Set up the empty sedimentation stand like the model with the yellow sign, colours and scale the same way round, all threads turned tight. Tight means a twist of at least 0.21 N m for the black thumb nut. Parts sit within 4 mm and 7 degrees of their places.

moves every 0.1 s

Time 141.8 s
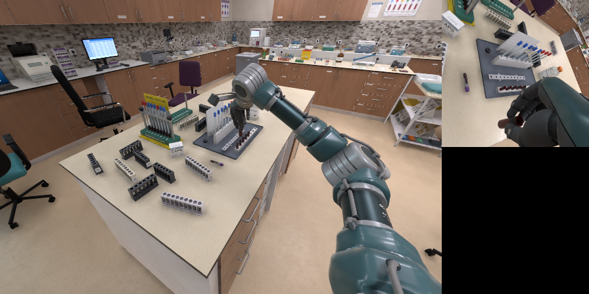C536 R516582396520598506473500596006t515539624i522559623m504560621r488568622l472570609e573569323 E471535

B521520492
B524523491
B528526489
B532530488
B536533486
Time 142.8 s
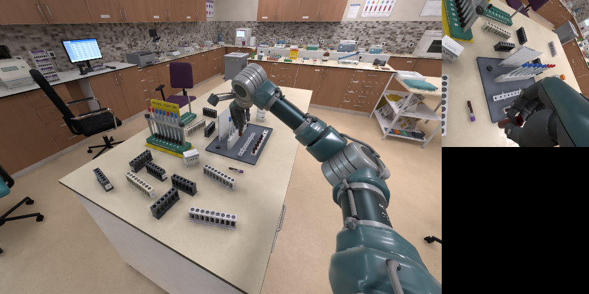C536 R517582396520598506473500596006t515539624i522559623m504560621r488568622l472570609e574569323 E471535

B551546480
B553548480
B555549479
B555550479
B555551479
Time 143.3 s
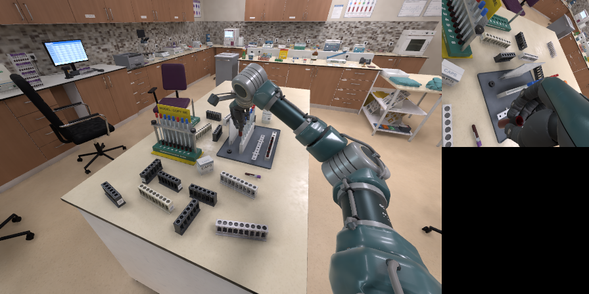C536 R517582396520598506473500596006t515539624i522559623m504560621r488568622l472570609e574569323 E471535

B555551479
B556550479
B555549479
B554549479
B552548480
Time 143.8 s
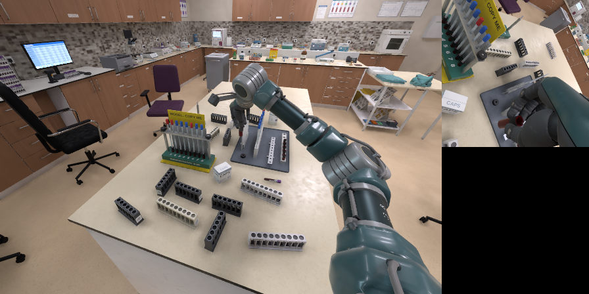C536 R517582396520598506473500596006t515539624i522559623m504560621r488568622l472570609e575569323 E471535

B551547480
B549545481
B547543482
B544540484
R500499498 B541537484
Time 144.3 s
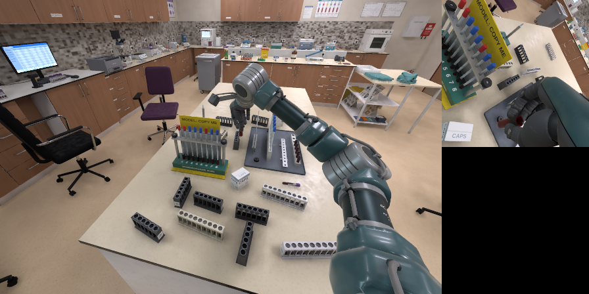C536 R517582396520598506473500596006t515539624i522559623m504560621r488568622l472570609e575569323 E471535

B538535485
B535532486
B531529488
B527525490
B524522491
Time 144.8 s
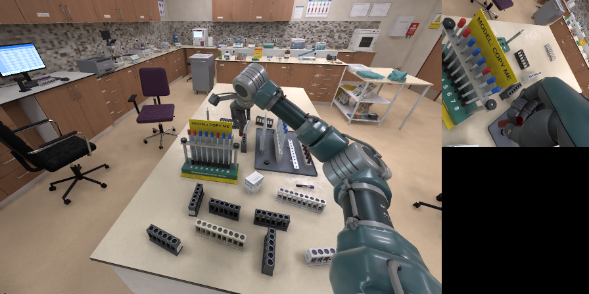C536 R518582396520598506473500596006t515539624i522559623m504560621r488568622l472570609e575569323 E471535

B520518492
B515514494
B511510496
B507507497
hold
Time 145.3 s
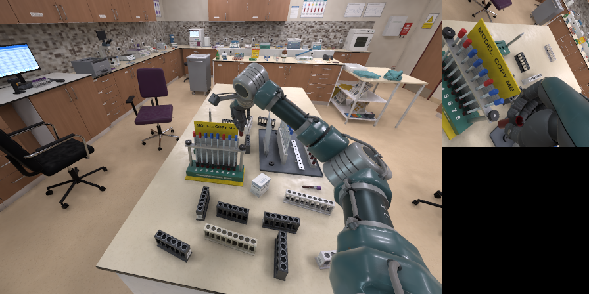C536 R518582395520598506473500596006t515539624i522559623m504560621r488568622l472570609e575569323 E471535

B501503499
B503507498
B506514495
B509520493
B512526492
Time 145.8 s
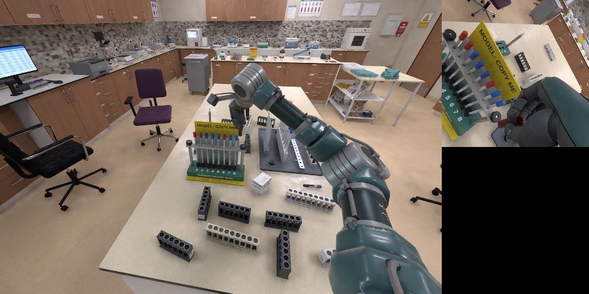C536 R516582396520598506473500596006t515539624i522559623m504560621r488568622l472570609e573569323 E471535

B514531490
B516535488
B518539487
B520543485
B522548484
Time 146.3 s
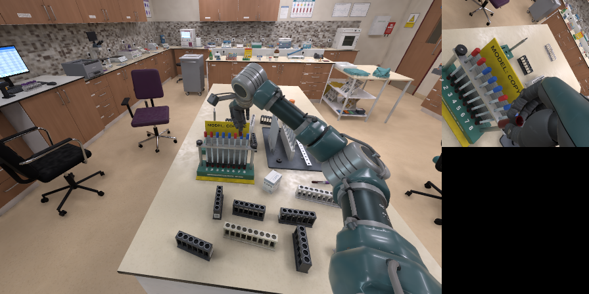C536 R517582396520598506473500596006t515539624i522559623m504560621r488568622l472570609e574569323 E471535

B524552482
B525555481
B527558480
B528560480
B530563478
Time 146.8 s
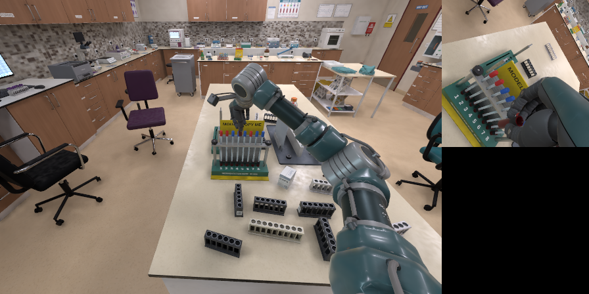C536 R517582396520598506473500596006t515539624i522559623m504560621r488568622l472570609e574569324 E471535

B530565478
B531566477
B532567477
B532568476
B532568477
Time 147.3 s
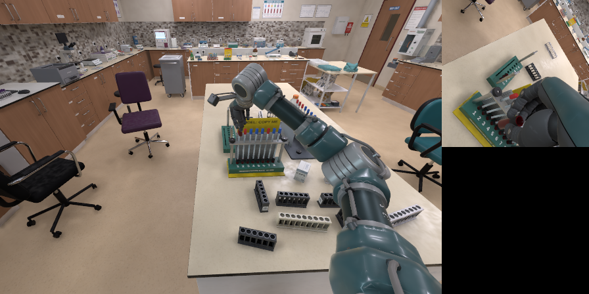C536 R517582396520598506473500596006t515539624i522559623m504560621r488568622l472570609e574569323 E471535

B531568477
B531567477
B531566477
B530564478
B529562479
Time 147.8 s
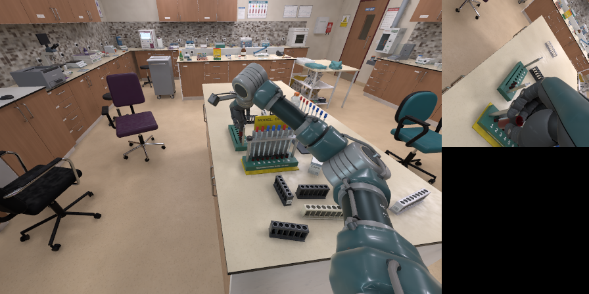C536 R517582396520598506473500596006t515539624i522559623m504560621r488568622l472570609e575569323 E471535

B528559480
B527556481
B525553482
B523550483
B521546484
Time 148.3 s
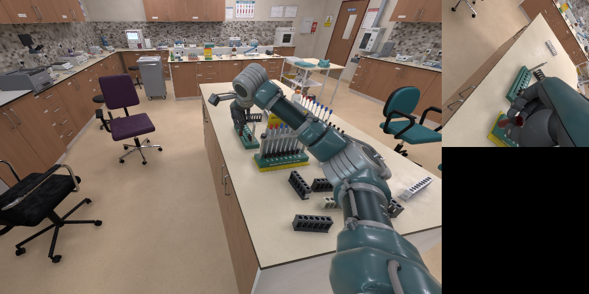C536 R517582396520598506473500596006t515539624i522559623m504560621r488568622l472570609e575569323 E471535

B519541485
B516537487
B514532489
B512527491
B510522493
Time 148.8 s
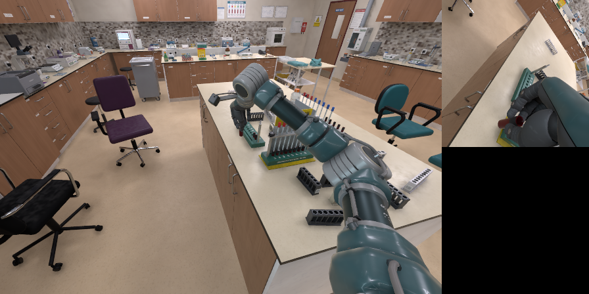C536 R518582396520598506473500596006t515539624i522559623m504560621r488568622l472570609e575569323 E471535

B508517494
B505511496
B503505498
B502501499
B505500498
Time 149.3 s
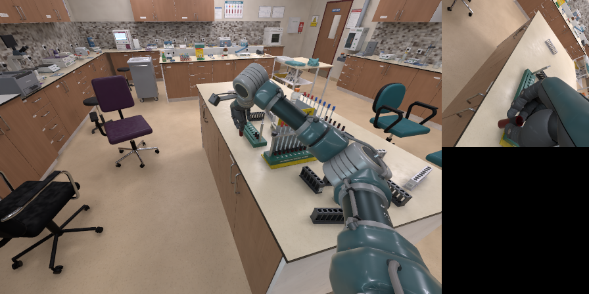C536 R518582396520598506473500596006t515539624i522559623m504560621r488568622l472570609e575569323 E471535

B511500497
B517500495
B523500493
B528501491
B533500489
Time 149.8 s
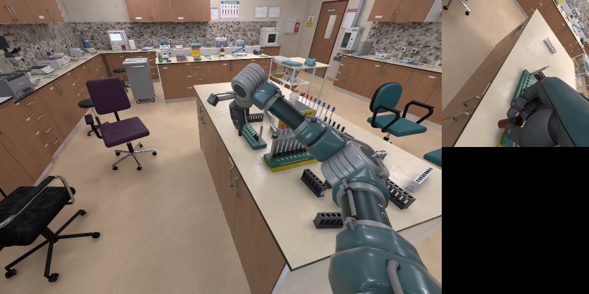C536 R517582396520598506473500596006t515539624i522559623m504560621r488568622l472570609e574569324 E471535

B537500488
B541500487
B544500486
B547499485
B549499484
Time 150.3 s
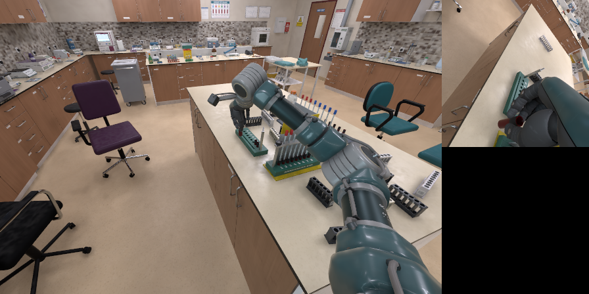C536 R517582396520598506473500596006t515539624i522559623m504560621r488568622l472570609e574569324 E471535

B551499483
B552500483
B553500483
B553499483
B553499483
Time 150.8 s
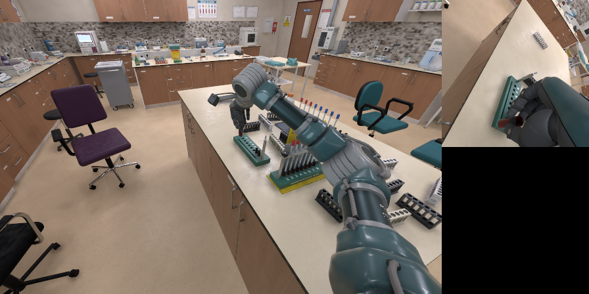C536 R517582396520598506473500596006t515539624i522559623m504560621r488568622l472570609e575569323 E471535

B551499484
B549500484
B547500485
B544500485
B540499487
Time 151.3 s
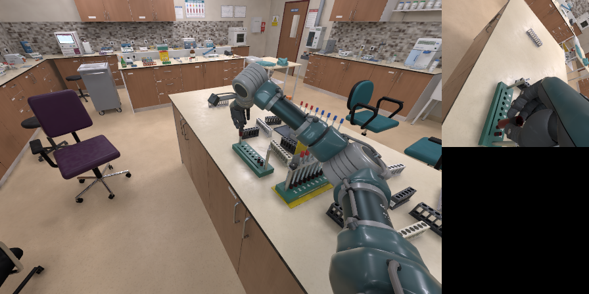C536 R517582395520598506473500596006t515539624i522559623m504560621r488568622l472570609e575569323 E471535

B536499488
B532500490
B528500491
B523500493
B517500494
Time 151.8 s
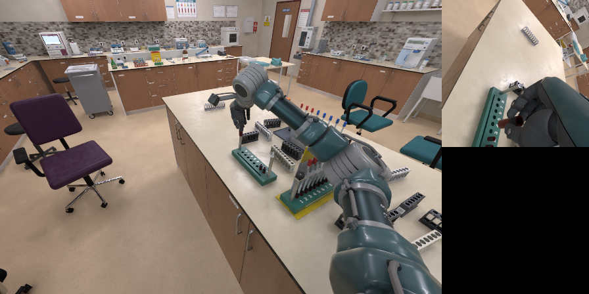C536 R517582395520598506473500596006t515539624i522559623m504560621r488568622l472570609e575569323 E471535

B511500496
B506500498
hold
hold
hold
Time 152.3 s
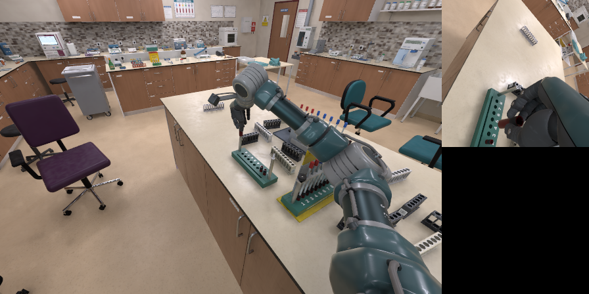C536 R517582395520598506473500596006t515539624i522559623m504560621r488568622l472570609e575569323 E471535

hold
R500501500
R503507502500503500500
R507514504500506501500
R512524508500510502500
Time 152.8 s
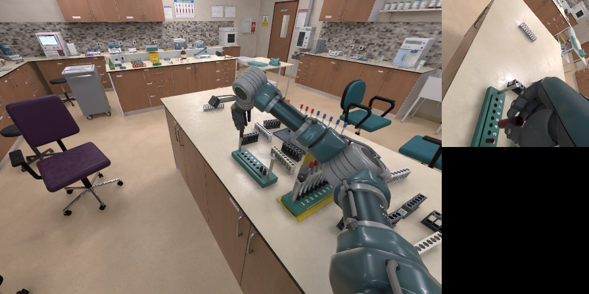C536 R519585397520598505477500597006t515539624i522559623m504560621r488568622l472570609e575570323 E471535

R516531512500513502500
R518537515500515502500
R520540517500517502500
R521543517500517502500
R521543516500517502500
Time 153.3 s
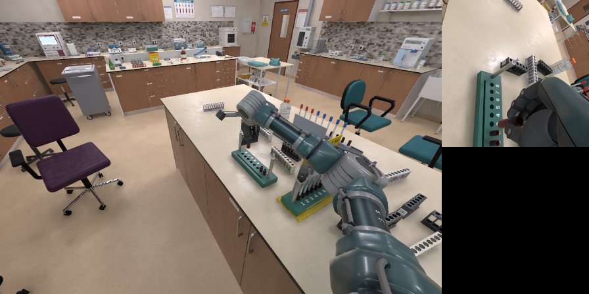C536 R528606406516599499505501600006t515539624i522559623m504560621r488568622l472570609e575576321 E471535

R521542516500517503500
R521542516500517503500
R520543516500517502500e486512504
R520543516500517502500e483510506
R518540515500516502500
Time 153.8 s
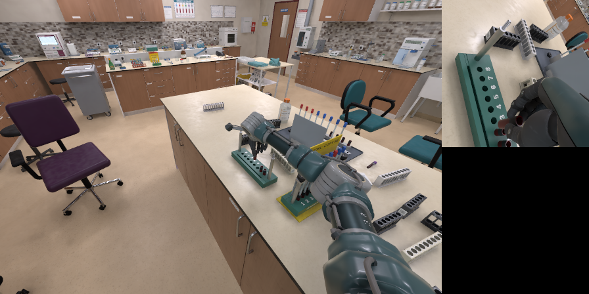C536 R539629415510599493536503593006t515539624i522559623m504560621r488568622l472570609e570583322 E471535

R517537512500514502500
R512530508500510501500
R508522505500506501500
R503511501501503500500
hold
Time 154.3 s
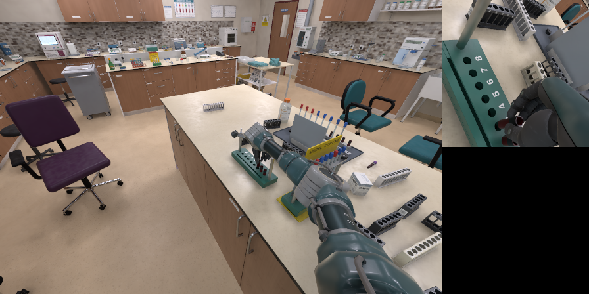C536 R545644420506599491551504586006t515539624i522559623m504560621r488568622l472570609e562587324 E471535

hold
hold
hold
R500500498499500502500
R500500498497500503500
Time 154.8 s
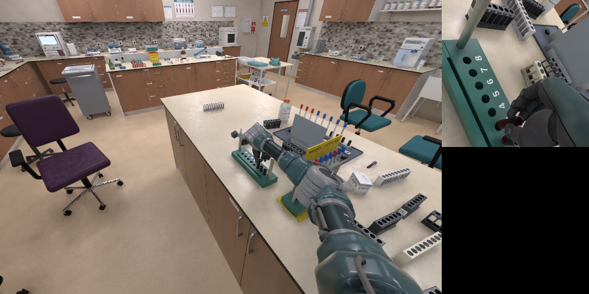C536 R545644420505599491551505586006t515539624i522559623m504560621r488568622l472570609e562587324 E471535

R500502497
R499503497
R499504498
R500505498
R500505498
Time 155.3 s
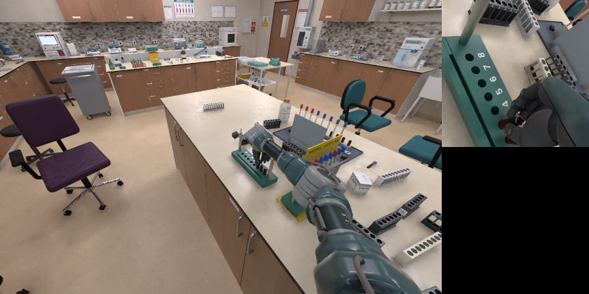C536 R545646420504599489551507586006t515539624i522559623m504560621r488568622l472570609e561588324 E471535

R500505498
R499504498
R500505497
R500496498
hold
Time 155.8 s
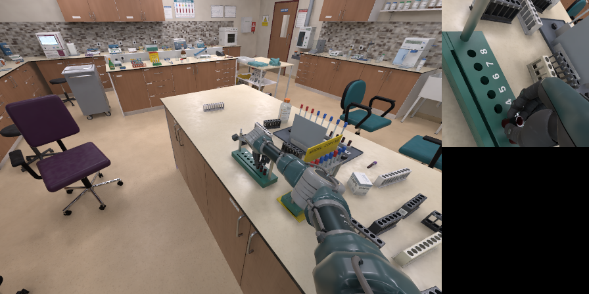C536 R545648420504599489551508586006t515539624i522559623m504560621r488568622l472570609e560589324 E471535

hold
hold
hold
hold
hold
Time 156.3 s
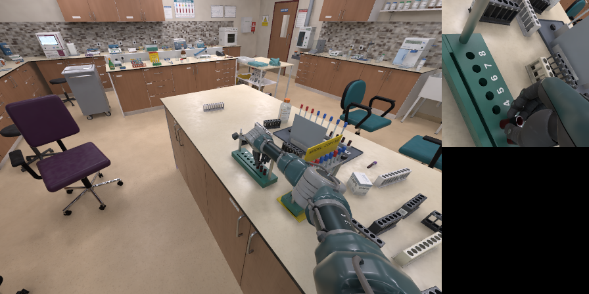C536 R546647420504599489551507586006t515539624i522559623m504560621r488568622l472570609e561588324 E471535

hold
R500500498
R500503498
R500505498
R500505498
R500504498
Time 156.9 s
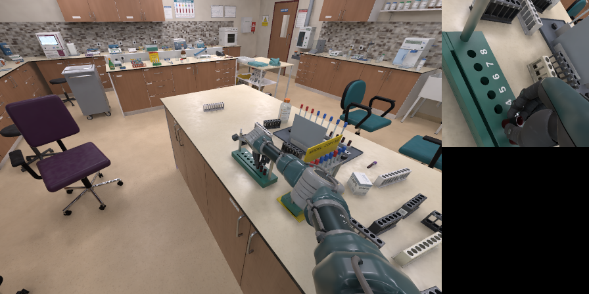C536 R546649420504599489551508586006t515538624i522559623m504560621r488568622l472570609e560589324 E471535

R500502497
hold
hold
hold
Rt500506498i500498499m500498499
R500499498t500501500i500500501m500499500
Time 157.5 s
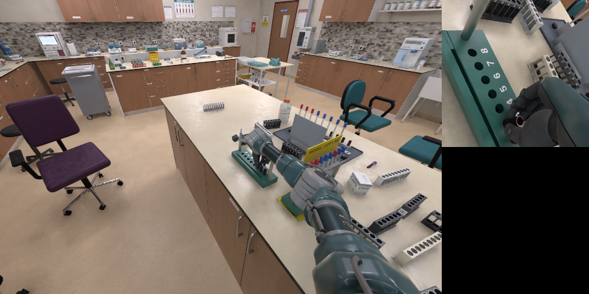C536 R546650420504599489551507586006t515538624i522559623m503560621r488568622l472570609e560589324 E471535

R500498498t500499500i500501500m500501500r500501500l500501500
R500496498t500498500i500502500m500502500r500502500l500502500
R500493498t500498500i500502500m500503500r500503500l500503500
R499488497t500498500i500503500m500503500r500504500l500504500
R496478493t500491500i500506501m500506502
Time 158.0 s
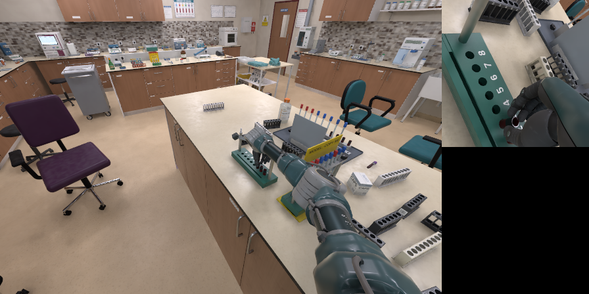C536 R545646419504599489551507586013t515535624i522562624m503563621r488572622l472574609e561589324 E471535

R493469488m500506503r500501500l500501500
R491460482i499504501r500498500l500498500
R488455478t500496500m501501502r500496500l500496500
R488453476r500496500
R489454474e514485498
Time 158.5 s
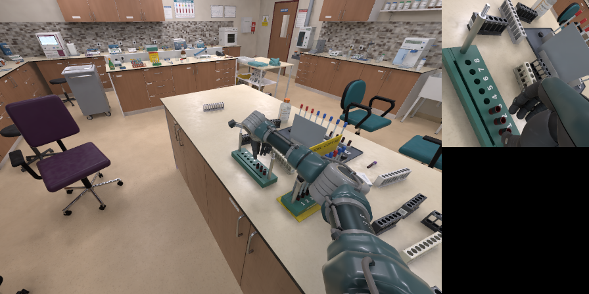C536 R540625410504599490551507586027t515526624i521567625m504568625r488569622l472571609e570584322 E471535

R491456470
R495458467
R498460464
R500463463
R501470468
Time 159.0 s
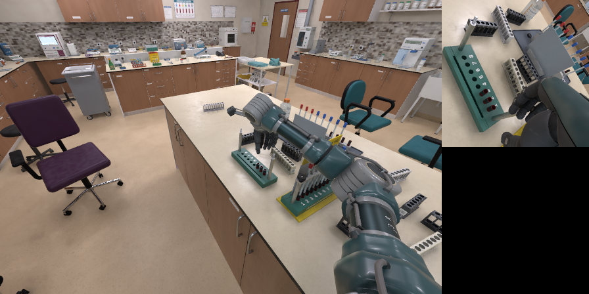C536 R539604393504599490551507586027t515526624i521567625m504568625r488568622l472571609e580577318 E471535

R500477475
R499488486
hold
R499499499
hold
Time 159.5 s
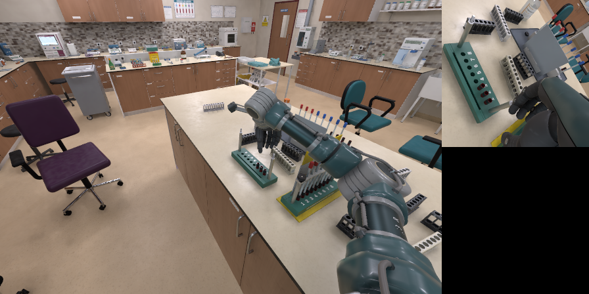C536 R539600388504599489551508586027t515526624i521567625m504568625r488568622l472571609e583575317 E471535

hold
R500499497 B495500501
B487500504
B478500507
B469500510
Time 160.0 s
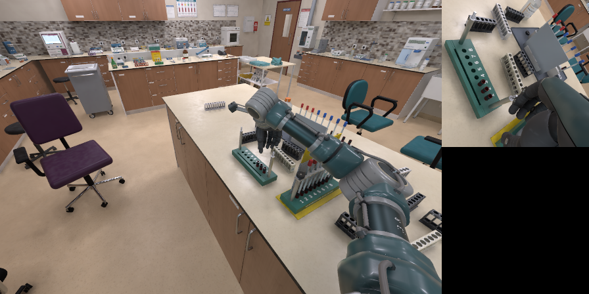C536 R539600387504599489551508586027t515526624i521567625m504568625r488568622l472571609e584575316 E471535

B460500512
B453499514
B447499515
B442499517
B438499519
